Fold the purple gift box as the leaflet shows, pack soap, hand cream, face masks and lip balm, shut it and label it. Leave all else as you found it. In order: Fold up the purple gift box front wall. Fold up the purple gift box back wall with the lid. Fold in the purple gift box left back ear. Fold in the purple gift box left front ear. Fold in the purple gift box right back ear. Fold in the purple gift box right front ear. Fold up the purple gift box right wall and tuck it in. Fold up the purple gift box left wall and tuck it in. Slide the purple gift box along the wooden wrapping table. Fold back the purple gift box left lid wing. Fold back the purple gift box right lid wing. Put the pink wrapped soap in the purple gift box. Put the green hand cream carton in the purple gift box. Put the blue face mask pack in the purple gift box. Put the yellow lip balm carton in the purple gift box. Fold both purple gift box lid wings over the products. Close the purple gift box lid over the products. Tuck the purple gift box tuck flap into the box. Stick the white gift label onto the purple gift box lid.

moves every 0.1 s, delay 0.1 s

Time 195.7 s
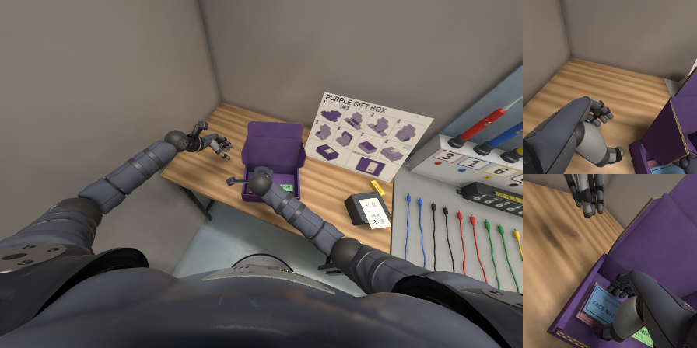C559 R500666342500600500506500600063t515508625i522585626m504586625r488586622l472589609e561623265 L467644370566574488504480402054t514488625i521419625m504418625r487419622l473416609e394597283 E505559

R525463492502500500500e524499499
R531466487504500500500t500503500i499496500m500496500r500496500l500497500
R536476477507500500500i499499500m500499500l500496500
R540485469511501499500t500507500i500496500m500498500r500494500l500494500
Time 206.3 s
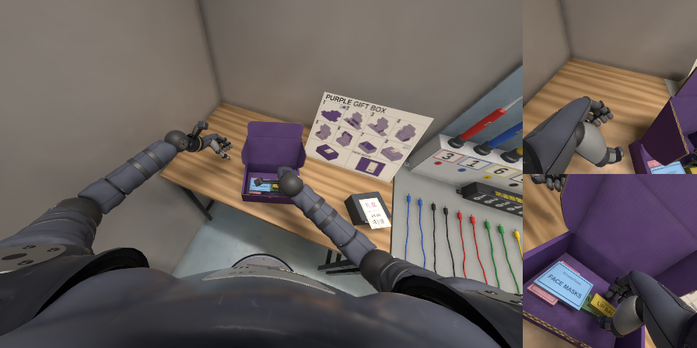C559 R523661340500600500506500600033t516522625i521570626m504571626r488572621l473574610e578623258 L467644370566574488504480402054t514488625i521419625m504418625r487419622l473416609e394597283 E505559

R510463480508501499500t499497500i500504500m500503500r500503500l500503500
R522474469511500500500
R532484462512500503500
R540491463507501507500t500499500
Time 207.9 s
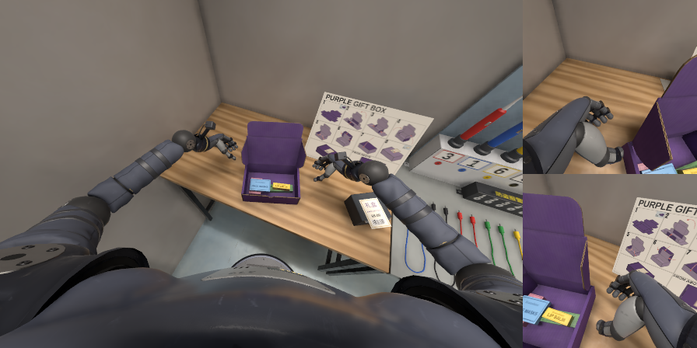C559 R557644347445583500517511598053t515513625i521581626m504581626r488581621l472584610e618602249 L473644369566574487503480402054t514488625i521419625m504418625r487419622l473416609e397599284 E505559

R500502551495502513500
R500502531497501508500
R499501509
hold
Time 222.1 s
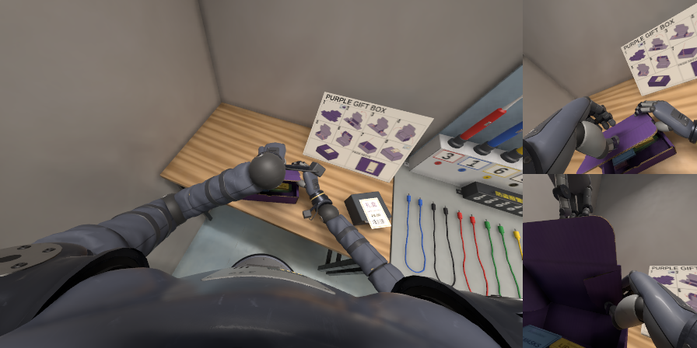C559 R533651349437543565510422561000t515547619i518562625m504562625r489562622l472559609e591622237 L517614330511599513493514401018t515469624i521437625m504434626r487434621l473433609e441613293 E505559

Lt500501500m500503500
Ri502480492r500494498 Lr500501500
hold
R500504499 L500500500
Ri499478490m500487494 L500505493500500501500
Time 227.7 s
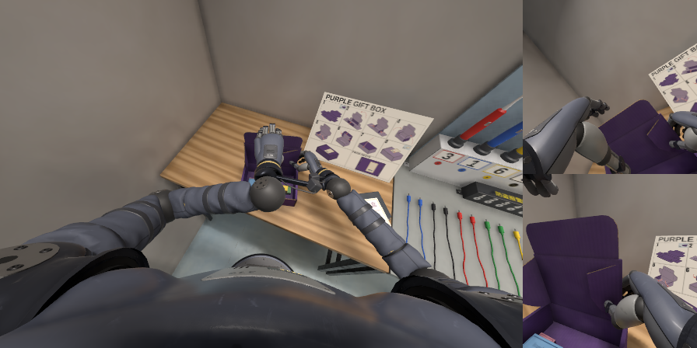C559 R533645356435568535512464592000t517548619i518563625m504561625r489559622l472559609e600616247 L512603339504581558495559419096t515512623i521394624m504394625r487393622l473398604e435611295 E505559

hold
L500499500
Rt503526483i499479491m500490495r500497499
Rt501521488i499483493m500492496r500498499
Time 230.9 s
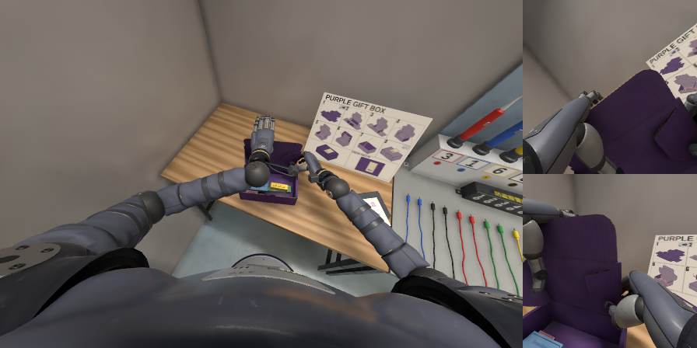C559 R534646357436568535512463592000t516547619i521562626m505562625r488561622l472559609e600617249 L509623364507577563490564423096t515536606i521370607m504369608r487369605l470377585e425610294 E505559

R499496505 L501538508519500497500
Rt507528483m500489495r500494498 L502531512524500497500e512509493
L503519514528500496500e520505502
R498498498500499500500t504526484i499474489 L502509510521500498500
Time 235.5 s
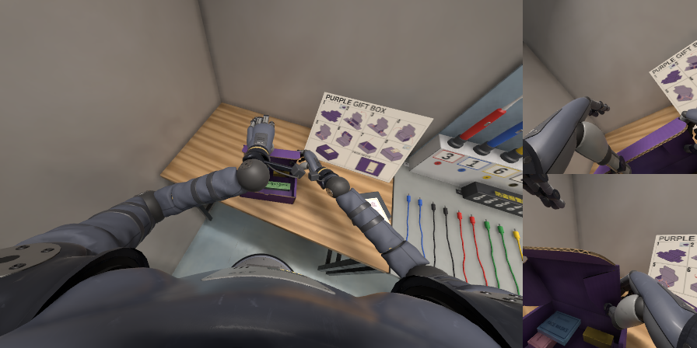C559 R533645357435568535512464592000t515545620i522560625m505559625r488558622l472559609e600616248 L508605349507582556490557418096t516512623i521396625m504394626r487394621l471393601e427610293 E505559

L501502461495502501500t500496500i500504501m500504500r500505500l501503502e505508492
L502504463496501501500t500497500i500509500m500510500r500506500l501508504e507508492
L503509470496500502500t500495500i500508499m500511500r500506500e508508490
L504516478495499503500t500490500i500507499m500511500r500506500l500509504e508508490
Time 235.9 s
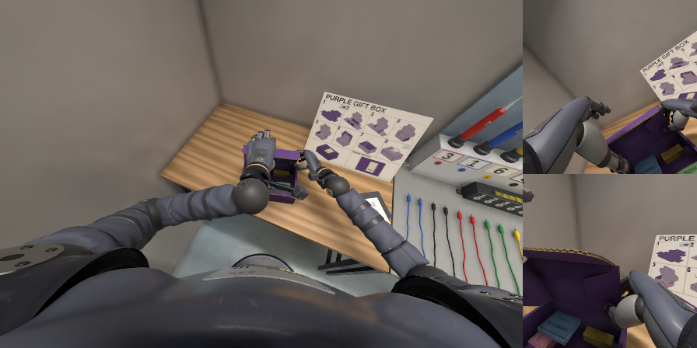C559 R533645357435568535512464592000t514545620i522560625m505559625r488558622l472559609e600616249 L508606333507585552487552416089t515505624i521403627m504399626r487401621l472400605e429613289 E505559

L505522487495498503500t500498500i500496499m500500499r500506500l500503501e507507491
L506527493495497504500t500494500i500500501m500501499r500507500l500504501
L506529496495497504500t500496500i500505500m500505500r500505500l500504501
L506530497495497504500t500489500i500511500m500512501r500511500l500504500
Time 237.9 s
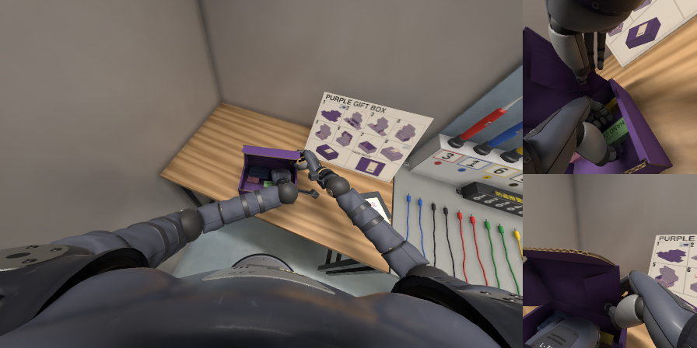C559 R533645357435568535512464592000t515545620i522560625m505559625r489558622l472559609e600616248 L524670343490599512489511401046t515484624i521423626m504423625r488422621l472420610e450619284 E505559

hold
Lt500495500i500506500m500505500r500505500l500503500
hold
Li500507500m500505500r500505500l500503500
Lt500496500i500507500m500505500r500505500l500503500
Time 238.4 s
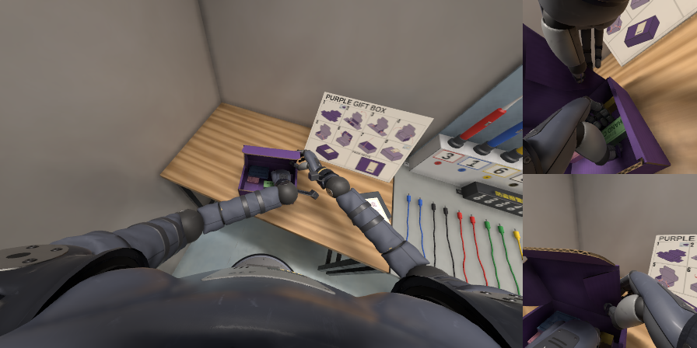C559 R533645357435568535512464592000t515545620i522560625m505559625r489558622l472559609e600616248 L524670343490599511489510401039t515481624i521427626m504426625r488425621l472422610e450619284 E505559

Lt500496500i500507500m500505500r500504500l500504500
Li500507499m500505500r500504500
Lt500501500i500502499m500505500r500504500l500504500
Lm500506500r500504500l500504500
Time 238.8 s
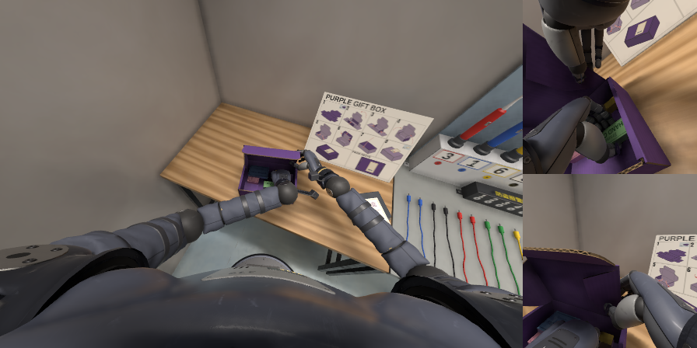C559 R533645357435568535512464592000t515545620i522560625m505559625r489558622l472559609e600616248 L524670343490599511489510401030t515478624i521434626m504432626r488431621l472426610e450619284 E505559

Lt500496499i500503499m500500499r500508500l500509500
Lt500490498i500505499m500500499l500509500
Lt501486498i500507499m500501499
Lt501486498m500503499
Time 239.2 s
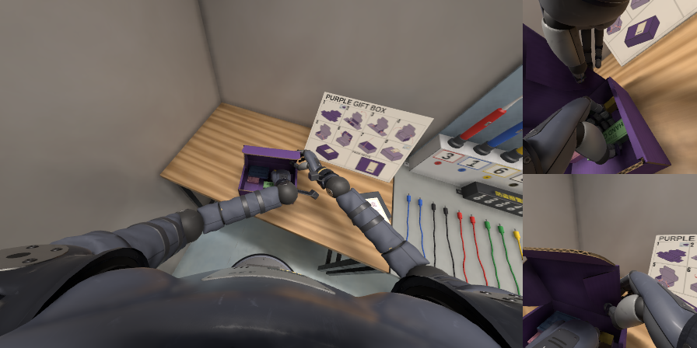C559 R533645357435568535512464592000t515545620i522560625m505559625r489558622l472559609e600616248 L524670343490599511489510401029t515478624i521435625m504434625r487437622l472435610e450619284 E505559

hold
Lt500488497i500507498
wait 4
L499501501
hold
L499501500
Le498498503
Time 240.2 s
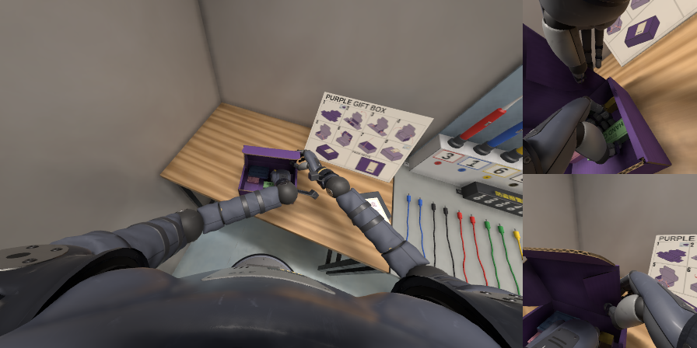C559 R533645357435568535512464592000t515545620i522560625m505559625r489558622l472559609e600616249 L524670343490599511489510401027t515477624i521435626m504434625r487438622l472438610e450619284 E505559

hold
hold
L497500501
L494500501
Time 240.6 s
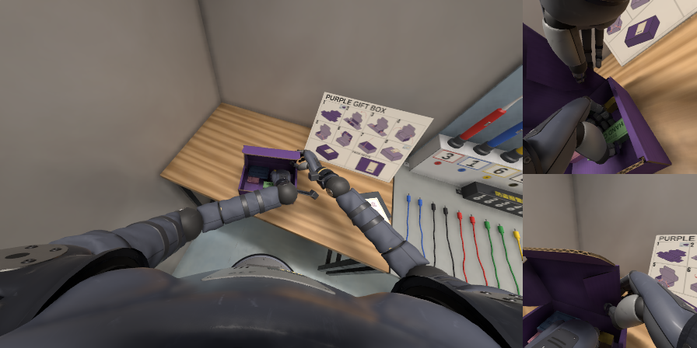C559 R533645357435568535512464592000t514545620i522560625m505559625r489558622l472559609e600616249 L524670343490599512489510401027t515477624i521435626m504434625r487438622l472438610e450618285 E505559

L493500501
L494500501t500490498m500502499
L496500501t500496500i500503500m500501500r500501500
Lt500501500i500499500m500499500r500499500
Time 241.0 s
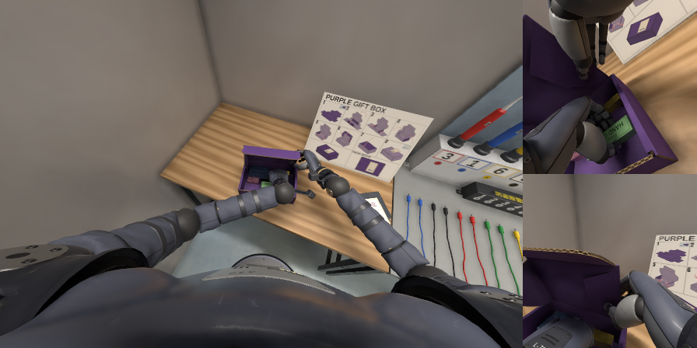C559 R533645357435568535512464592000t514545620i522560625m505559625r489558622l472559609e600616248 L522670343490599511489510401027t515477624i521435626m504434625r487438622l472438610e447618285 E505559

Rt500530480r500491496 Lt500502500i500498500m500498500r500498500l500498500
Lt500502500i500497500m500496500r500496500l500496500
Lt500503500i500496500m500496500r500495500l500495500
Lt500506500i500490500m500492500r500489500l500487500
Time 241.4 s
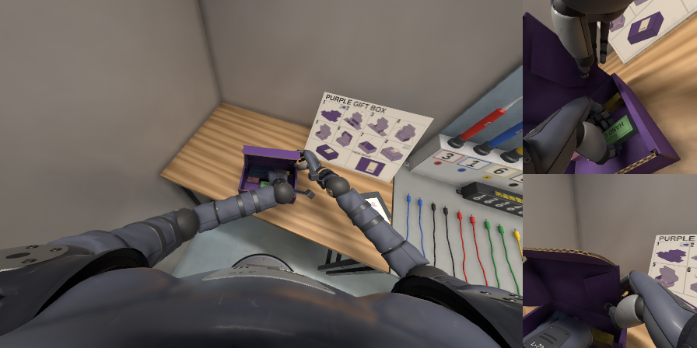C559 R533645357435568535512464592000t515545620i522560625m505559625r488558622l472559609e600616248 L521670343490599511489510401032t515480624i521433626m504432625r487436622l472436610e447618284 E505559

L500500500t500503500r500489500l500488500
Lt500501500l500490499
hold
hold
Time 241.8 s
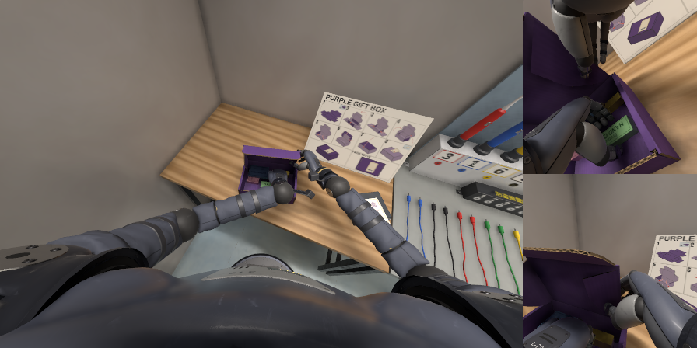C559 R533645357435568535512464592000t515545620i522560625m505559625r488558622l472559609e600616248 L521670343490599511489510401045t515484625i521424626m504424625r487424622l472423609e447618284 E505559

hold
Li500501500
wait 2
L500484499502501500500
L501469498504502500500t500503500i500497500m500496500r500497500l501497500
L500465496507509499500
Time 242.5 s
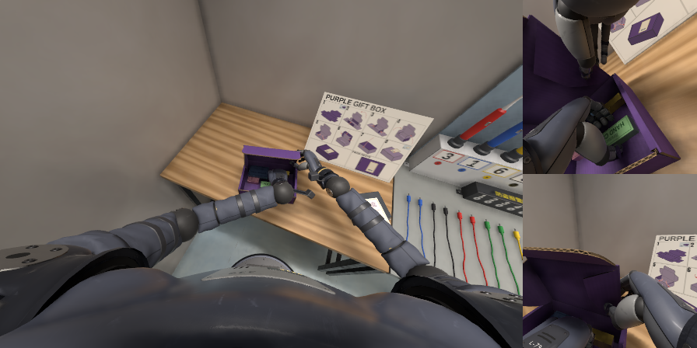C559 R533645357435568535512464592000t515545620i522560625m505559625r488558622l472559609e600616248 L521668343490599513488511401044t515483625i521424626m504424625r487423622l472421609e446618284 E505559

L498467494510517499500i500496500r500496500l500497500e471494507
L497469493513523500500t500505500i500494500m500495500r500494500l500495500e463490509
L496471493514526501500t500503500i500496500m500497500r500497500l500497500e460487509
L492477493514526503500t500508500i500492500m500492500r500492500l501495500e458485508
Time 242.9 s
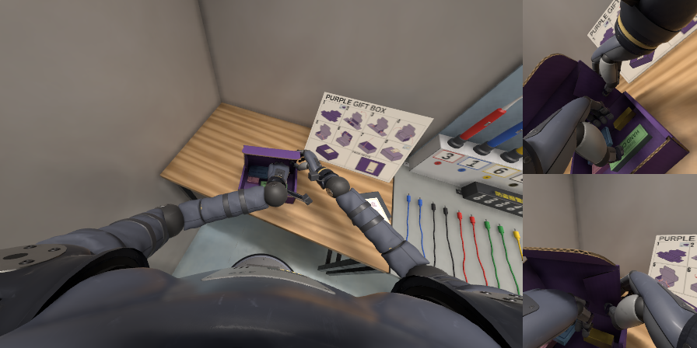C559 R533645357435568535512464592000t515545620i522560625m505559625r488558622l472559609e600616248 L521652341496596529466526409053t515487625i521419626m504419625r487418622l472416609e435616287 E505559

L488485495514526505500t500504500i500497500m500497500r500497500l500498500e459482508
L485493497514525508500t500510500i500491499m500491500r500491500l500494499e461480507
L483498498514523510500t500505500i500496499m500496500r500496500l500499500e465479506
L481503498514522512500t500510500i500490500m500490500r500490500l500493498e468478504
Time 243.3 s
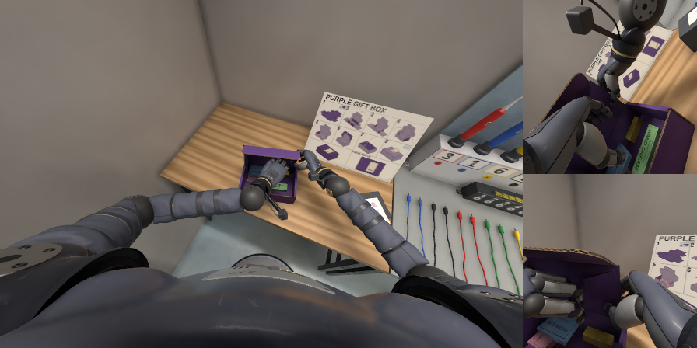C559 R533645357435568535512464592000t515545620i522560625m505559625r488558622l472559609e600616248 L516644339504587549433539437067t515494625i521412626m504412625r487412622l473411609e417608291 E505559

L479505499514522513500t500504500i500496500m500496500r500496500l500496498e470477503
L479507500514521513500t500509500i499493501m500490500r500490500l500490496e473478502
L481511501513519512500t500505500i500496500m500495500r500495500l500494497e478481502
L482519506510516512500t500509498i500491498m500490500r500491500l499492496e486487501
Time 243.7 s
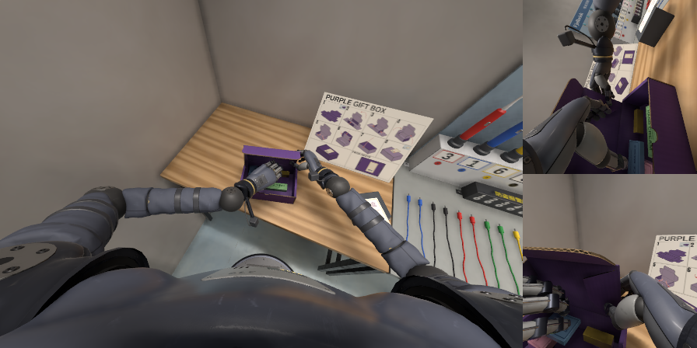C559 R533645357435568535512464592000t515545620i522560625m505559625r488558622l472559609e600616248 L508646339508575566410533472085t515503625i521403626m504403625r487403622l472404606e404599292 E505559

L484527511508512511500e493494500
L487529513506509509500i500493498
L491527513504506507500
Rr501490495 L496522514502503504500
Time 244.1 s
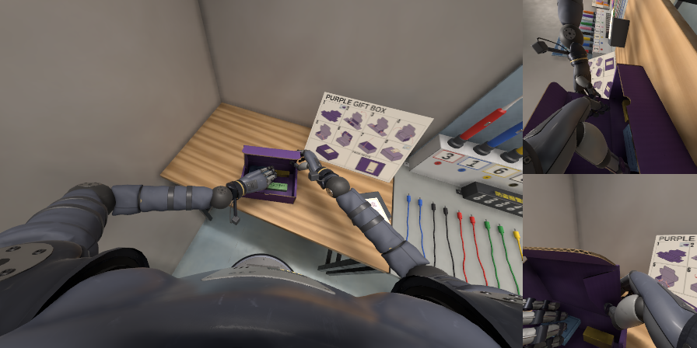C559 R533645357435568535512464592000t515545620i522560625m505559625r488558622l472559609e600616248 L501656343510567574402520495096t515512623i521396625m503394625r487394622l471396602e400595292 E505559

L500518514
L502513514500500500500
Rt499531480r500492496 L502509514
L502507514
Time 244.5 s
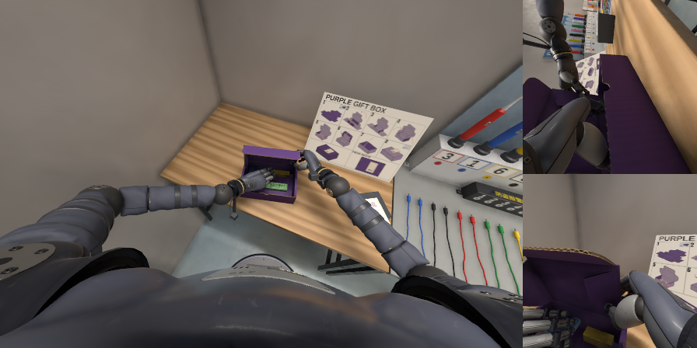C559 R533645357435568535512464592000t515545620i522560625m505559625r489558622l472559609e600616248 L500664349510566575401516498096t515512623i521394624m503393625r487393622l471396602e404598292 E505559

L502506513
L503503507
L505501502
L507500500
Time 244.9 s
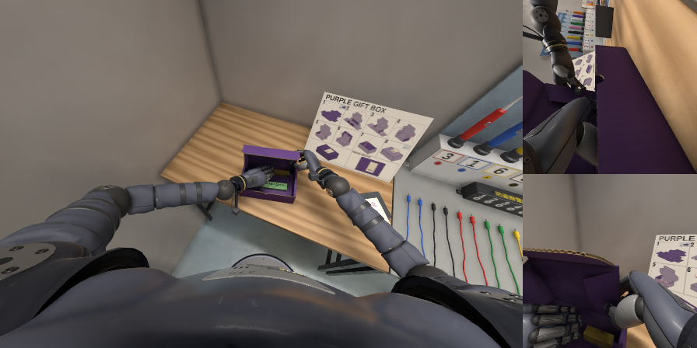C559 R533645357435568535512464592000t514545620i522560625m505559625r488558621l472559609e600616248 L501666354509566575401516498096t515513622i521394624m503393625r487393622l471396602e407600293 E505559

L507500500
Lt501496501
hold
L501500500t501495502
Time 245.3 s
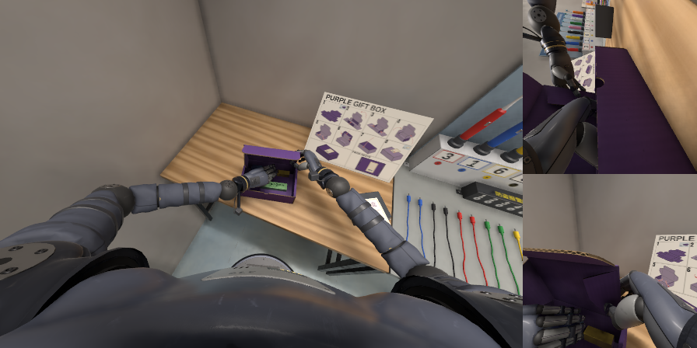C559 R534645357435568535512464592000t514545620i522560625m505559625r488558621l472559609e600616248 L503666354509566575401516498096t515515622i521394624m503393625r487393622l471396602e408600294 E505559

Lt500496501
Lt500495501
hold
Lt500495501
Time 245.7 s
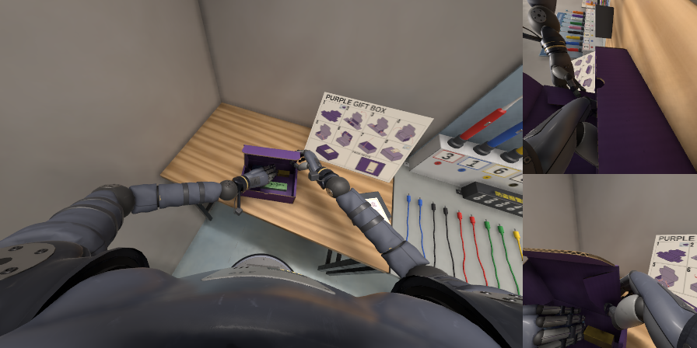C559 R534645357435568535512464592000t514545620i522560625m505559625r488558621l472559609e600616248 L503666354509566575401516498096t515512623i521394624m503393625r487393622l471396602e408600294 E505559

hold
Lt500498500
hold
hold
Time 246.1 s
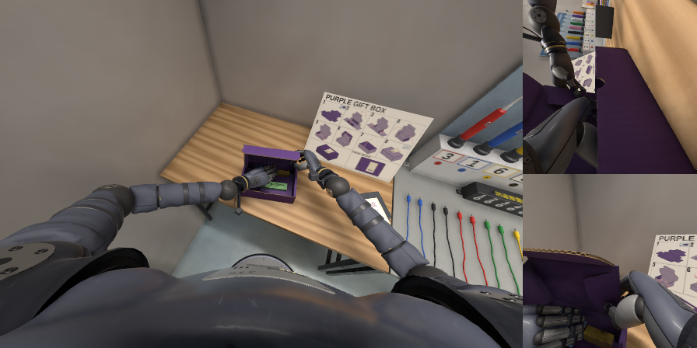C559 R534645357435568535512464592000t514545620i522560625m505559625r488558621l472559609e600616248 L503666354509566575401516498096t515509623i521394624m503393625r487393622l471396602e408600294 E505559

hold
Lt500499501
Lt500498501
hold
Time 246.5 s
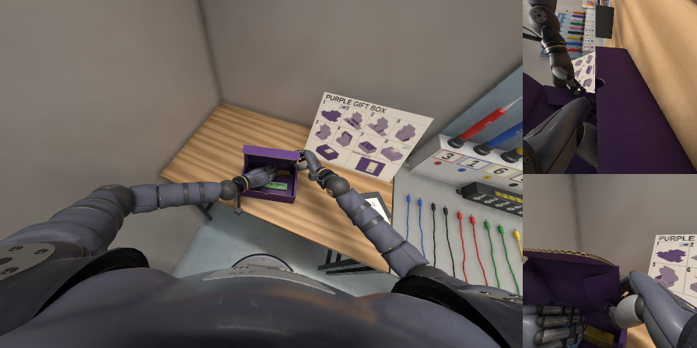C559 R533645357435568535512464592000t514545620i522560625m505559625r488558621l472559609e600616248 L503666354510566575401516498096t515509623i521394624m503393625r487393622l471396602e408600294 E505559

Lt500499500
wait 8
Lt501500500
hold
hold
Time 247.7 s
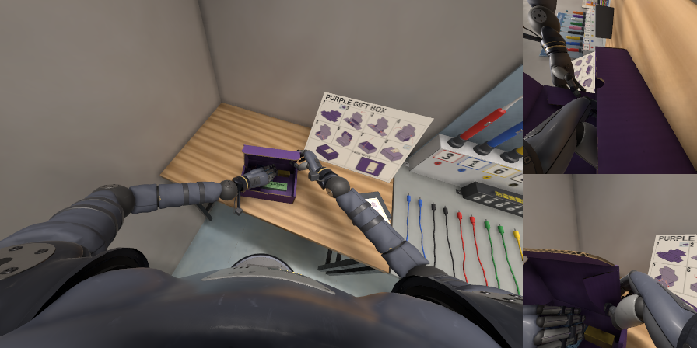C559 R534645357435568535512464592000t514545620i522560625m505559625r488558621l472559609e600616248 L503666354510566575401516498096t516508623i521394624m503393625r487393622l471396602e408600294 E505559

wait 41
Rm500490495r501493497
hold
hold
hold
Lt500500499
hold
hold
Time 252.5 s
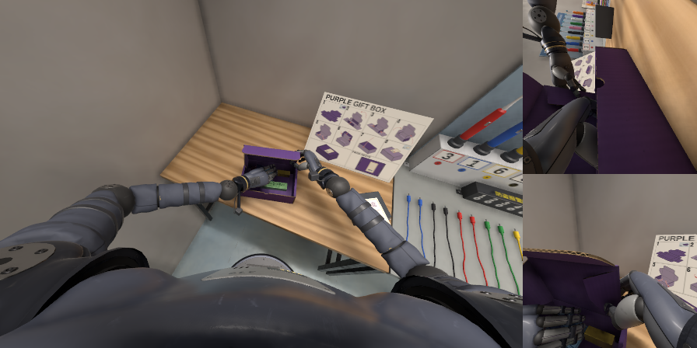C559 R534645357435568535512464592000t514545620i522560625m505559624r489558621l472559609e600616248 L503666354510566575401516498096t516508623i521394624m503393625r487393622l471396602e408600294 E505559

Lt500499501
hold
hold
Lt500501500
Lt500503500
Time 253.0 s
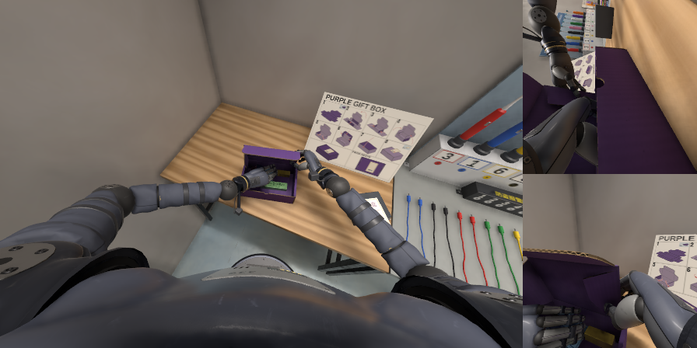C559 R534645357435568535512464592000t514545620i522560625m505559624r489558622l472559609e600616248 L503666354510566575401516498096t515510623i521394624m503393625r487393622l471396602e408600294 E505559

Lt500503499
hold
hold
Lt500501500
Lt500501500
Lt500501500
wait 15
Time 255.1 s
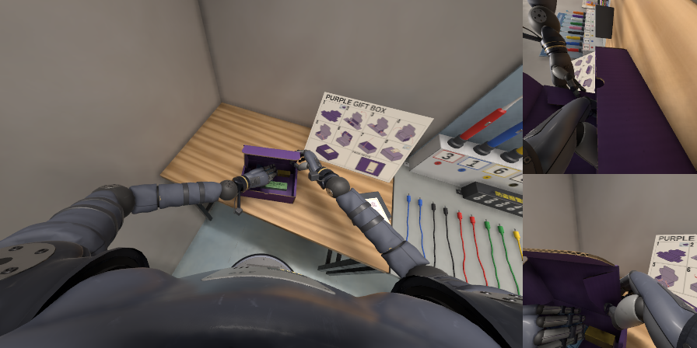C559 R534645357435568535512464592000t515545620i522560625m505560625r488558621l472559609e600616248 L503666354510566575401516498096t515512623i521394624m503393625r487393622l471396602e408600294 E505559

hold
Rt500532479r500494497
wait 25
L497493491
L494485480
L494478474e482486499
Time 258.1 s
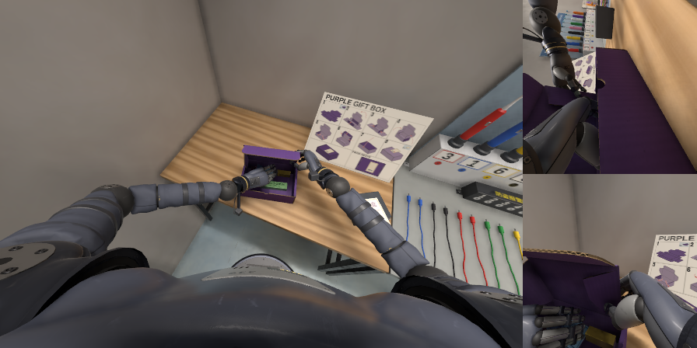C559 R533645357435568535512464592000t515545620i522560625m505560624r488558621l472559609e600616248 L503665352510566575401516498096t515512623i521394624m503393625r487393622l471396602e407600293 E505559

L495474472500500499500t500497501i500503501m501504500r500503500l501502501e482485499
L491474474497497497500
L486477477494494494500t500493502i500503501r500503499
L482479479492492492500i500506501m500505500r500503499l500501501
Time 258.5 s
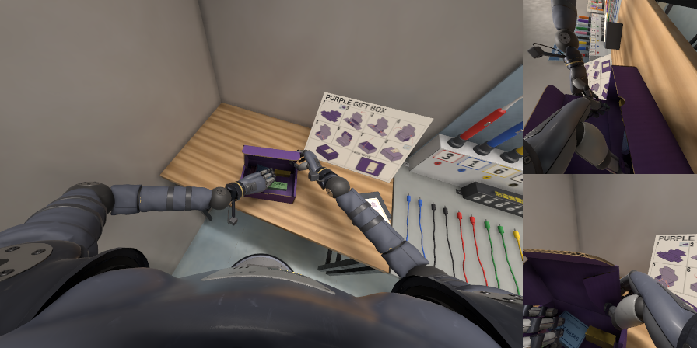C559 R533645357435568535512464592000t515545620i522560625m505560624r488558621l472559609e600616248 L500655341510567574402518496096t515510623i521396625m504396625r487396622l472397603e399594292 E505559

L478480481491490491500t500493501r500504500l500504502
L477482485488490489500t500495500i500504500m500505500r500506500l500506503
L477484490484490488500i500503500m500505500r500506500l500507503
L478488497481491487500t500497500i500503500m500505500r500505500l500505502
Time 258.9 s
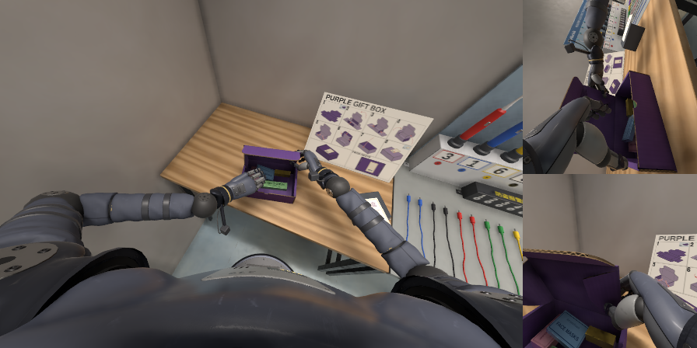C559 R534645357435568535512464592000t514545620i522560625m505560625r488558621l472559609e600616248 L491646332510576564407530479085t515502625i521403626m504402625r487401622l472401605e388589283 E505559

L479492503478492486500t500496500i500503500m500505500r500505500l500506503
L479494508476492485500t500496500i500503500m500505500r500505500l500504502
R500501500501500500500 L478494510475491485500t500496500i500507500m500505500r500505500l500505502
R499503496508500498500 L477495509474491484500t500496500i500503500m500505500r500505500
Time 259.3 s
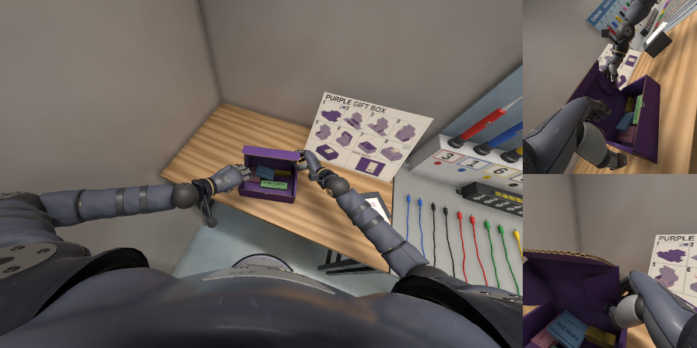C559 R533645357435568535512464592000t514545620i522560625m505560624r488558621l472559609e600616248 L481642331521590539419538456075t515498625i521407626m504408625r487408621l472408608e380580279 E505559

R498505492516499497500 L478495509475492484500t500496500i500506500m500505500r500505500l500504500
R498507490520499497500 L479493508476492485500t500496500i500503500m500505500r500505500
R498508490522500497500 L481491509478490487500t500496500i500506500m500505500r500505500l500504500
R498509490523500496500 L486484511481487491500t500496500i500503500m500505500r500504500
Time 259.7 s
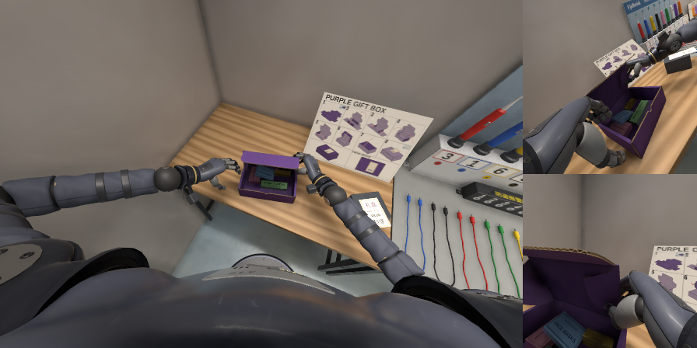C559 R533647355437562548510445583000t515545620i522560625m505559624r488558621l472559609e596619242 L472640334540591508435534432064t515493625i521413626m504414625r487414621l472414609e375568280 E505559

R498509491523500496500 L492475512483484497500t500496500i500503500m500505500r500504500l500504500
R498509492522500496500 L502462514489481506500t500496500i500503500e500472510
R498510493519500497500 L509456514495481513500t500496500i500503500
R499506496512499498500 L508470508499488510500t500501500i500499500
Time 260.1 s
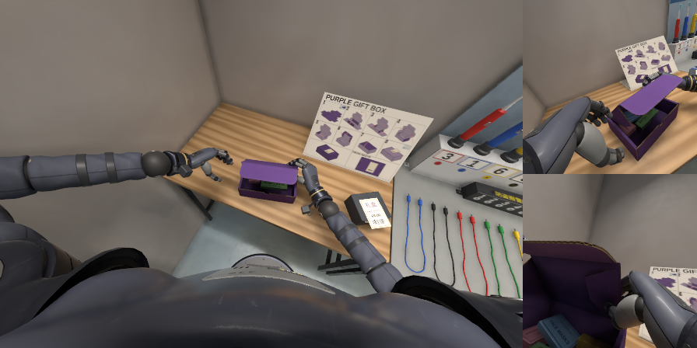C559 R533650352441545567507420560000t515546620i523561625m505559624r488558621l472559609e589623237 L469628339545589496456518412055t515488625i521417626m504420625r487419621l472418609e374556283 E505559

L503490502500496504500t500496500i500502500m500501500
R500501500t500531479i497477490r501495498 L500499501t500499500m499500500
Lt500496500m500501500
R500501500i500479491m501489495r501496499 Lt500500499m500499500
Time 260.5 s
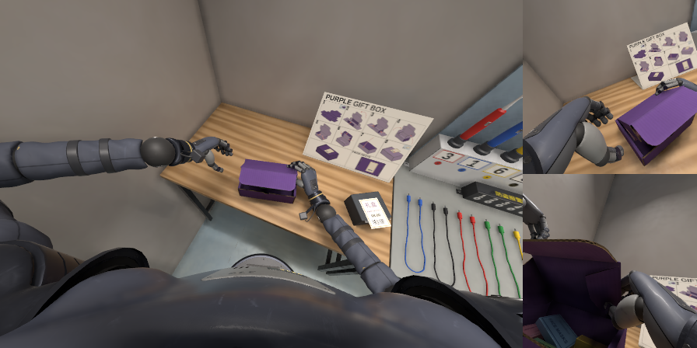C559 R532651351441539571505414551000t515546620i520561625m505560625r489558621l472559609e586624238 L470621341537593500465514407050t515486625i521419626m504421625r487420621l472419609e375553285 E505559

Rt501530480i504482493 Lt500501500
Ri503480493 Lt500501500
Ri500478491m500489495
L512499499499498502500
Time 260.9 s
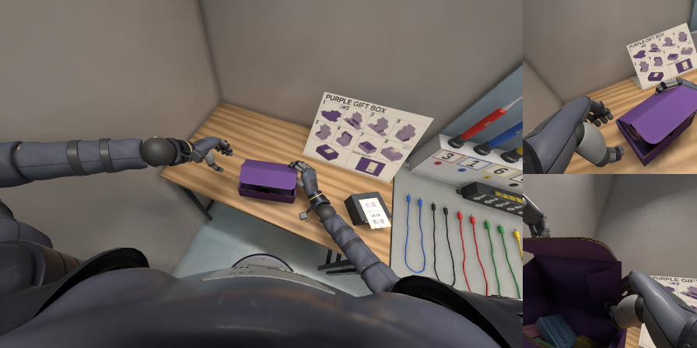C559 R532651351441539571505414551000t514547619i520562626m506560625r489558621l472559609e586624238 L470621341537593500464514408051t515486624i521420626m504420625r487420621l472419609e375553285 E505559

L533499497497494505500
L548499497496492507500
L552499497496491508500e548510553
L551502495497492507500e554510549
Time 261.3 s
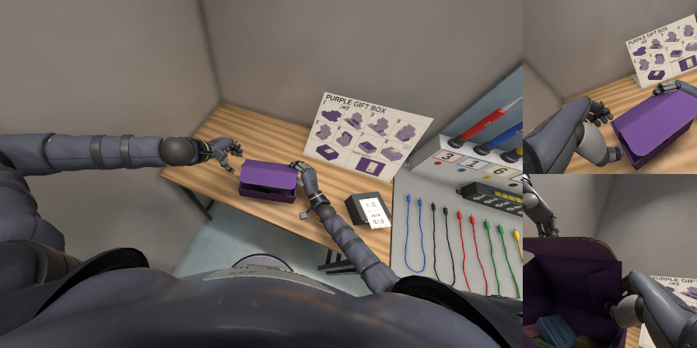C559 R533651351441539571505414551000t514547619i519562626m505560625r489558621l472559609e587624238 L483620340531595499471508405050t515486624i521420626m504420625r487420621l472419609e384557298 E505559

L548507493498493506500e556513541
L546512491498494505500e556515533
L545516491498495503500e555517525
L535519493500496502500
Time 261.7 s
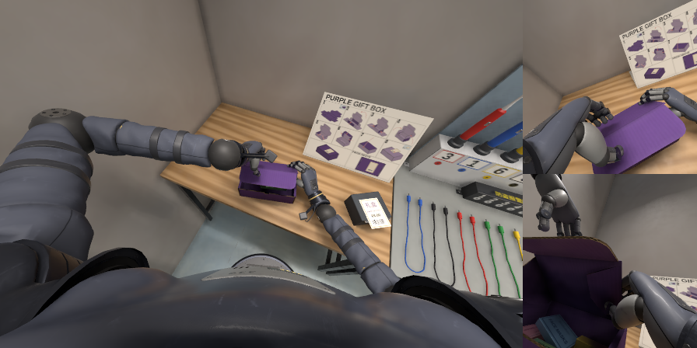C559 R532651351441539571505414551000t514547619i519563626m505560625r489558621l472559609e587624238 L504623337522598498481502402050t515486624i521420626m504420625r487420621l472419609e409562316 E505559

L517522497505498500500
L504523501511499498500
Rt500528481 L499521504516500497500
L500517506518500497500e503519494
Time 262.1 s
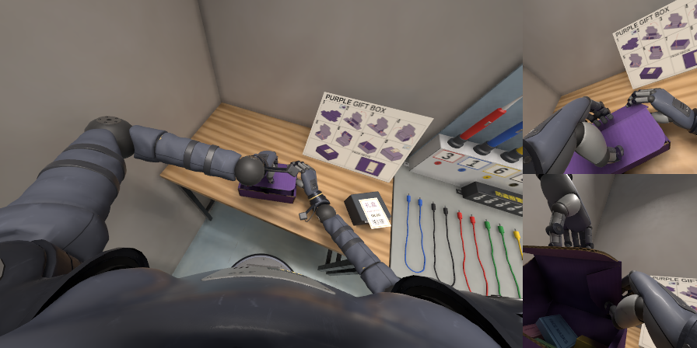C559 R532651351441539571505414551000t514547619i519562626m505560625r489558622l472559609e586624238 L513632336522597506485509402051t515486624i521420626m504420625r487420621l472419609e420571319 E505559

Rt499526483i500479492 L501515507518500498500t499499500
Rt497520488i500484494m500491496r499497499 L501512507514500498500
Rt498522487i501483494r499496498 Lt499498500
Rt499526484i501482493m500490495r500495498 L499502502502500500500t498497500
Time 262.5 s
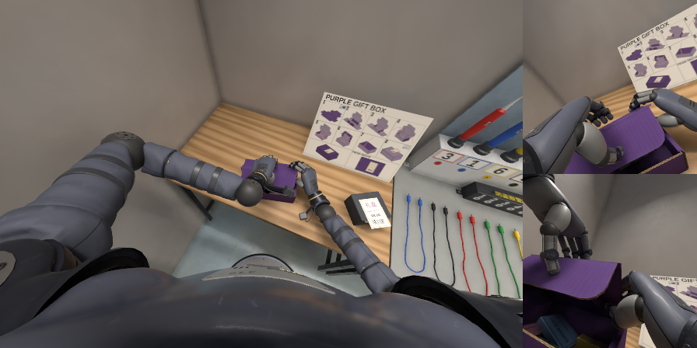C559 R532651351441539571505414551000t514546620i518562625m505560625r489559622l472559609e586624238 L514638339525592529486533407052t516488624i521420626m504420625r487420621l472419609e422579317 E505559

Rt498521488i501485495m500492496
Rt497520489i500486495r501496499 Lt498496500
L499501502
Lt498496500
L499502501501500500500
